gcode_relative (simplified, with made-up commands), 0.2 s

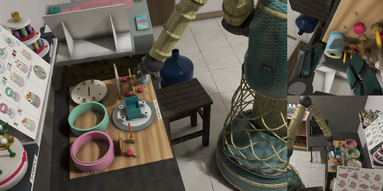R 485 -485 113, -33 -61 -72, 88 -48 -1, 66. Camera 1337 366 1104, -50 -52 -69, -64 76 -11

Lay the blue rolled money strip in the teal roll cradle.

G91 G1 X-3.8 Y-1.3 Z-2.5 A-0.9 B-0.2 C-1.4 S66.1
